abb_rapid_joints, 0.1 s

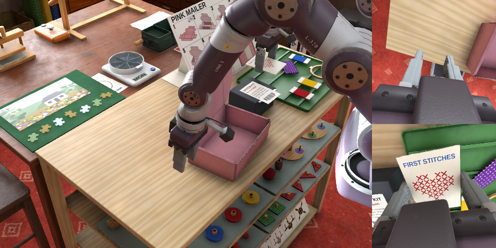R joints 23 60 2 78 -1 39 -19, 521 -386 893, 1 -1 -100, -7 -100 1, 89. L joints 11 37 3 113 5 20 -17, 464 258 965, 14 0 -99, -3 -100 0, 40. Torso joints 759. Base. Camera 64 900 1689, 41 -66 -63, -85 -52 0
T_ROB_R: MoveAbsJ [23.0,60.3,2.1,77.9,-0.7,38.5,-18.6], vmax, fine, tool0;
T_ROB_R: g_MoveTo 89.0;
T_ROB_L: MoveAbsJ [10.8,36.6,2.8,113.1,5.0,19.9,-17.1], vmax, fine, tool0;
T_ROB_L: g_MoveTo 40.0;
Set_torso [759.4];
Set_base [0.0,0.0,0.0];

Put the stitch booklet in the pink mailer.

T_ROB_R: MoveAbsJ [18.2,52.4,4.4,86.7,-0.2,35.8,-16.8], vmax, fine, tool0;
T_ROB_R: g_MoveTo 84.1;
T_ROB_L: MoveAbsJ [10.8,36.6,2.8,113.0,5.1,19.9,-17.1], vmax, fine, tool0;
